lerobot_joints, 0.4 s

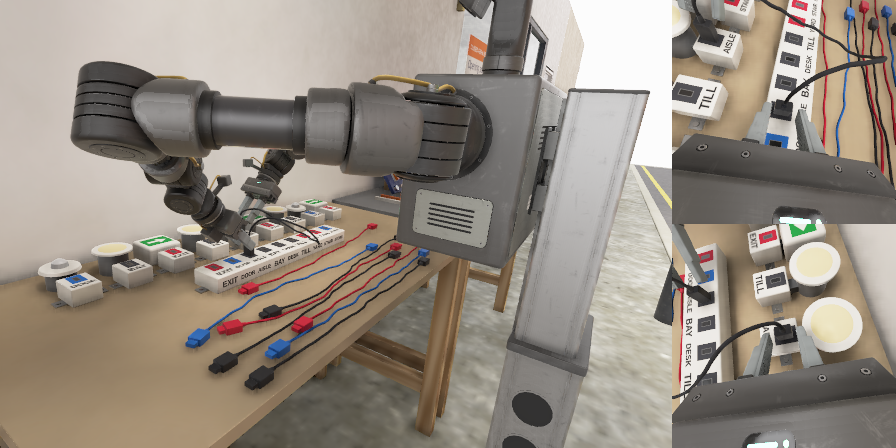R joints 91 7 -118 51 -27 42 68, 687 -1 79, 0 67 -75, 100 0 1, 34. L joints 93 42 -115 99 -26 23 64, 540 139 76, 0 -72 -70, -100 0 0, 34. Torso joints 746. Base. Camera -130 756 400, 53 -80 -28, -82 -57 7
{"right_j1.pos": 91.1, "right_j2.pos": 7.4, "right_j3.pos": -118.3, "right_j4.pos": 50.9, "right_j5.pos": -27.4, "right_j6.pos": 41.6, "right_j7.pos": 67.8, "right_grip.pos": 31, "left_j1.pos": 93.0, "left_j2.pos": 41.9, "left_j3.pos": -115.3, "left_j4.pos": 99.0, "left_j5.pos": -26.4, "left_j6.pos": 22.5, "left_j7.pos": 64.4, "left_grip.pos": 31, "t1.pos": 746.0, "forward.pos": 0.0, "left.pos": 0.0, "turn_left.pos": 0.0}

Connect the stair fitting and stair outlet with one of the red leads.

{"right_j1.pos": 102.8, "right_j2.pos": 7.5, "right_j3.pos": -120.3, "right_j4.pos": 58.9, "right_j5.pos": -37.9, "right_j6.pos": 40.7, "right_j7.pos": 71.3, "right_grip.pos": 31, "left_j1.pos": 106.8, "left_j2.pos": 41.6, "left_j3.pos": -115.9, "left_j4.pos": 106.0, "left_j5.pos": -38.3, "left_j6.pos": 22.5, "left_j7.pos": 72.3, "left_grip.pos": 31, "t1.pos": 746.4, "forward.pos": 0.1, "left.pos": 0.0, "turn_left.pos": 0.0}
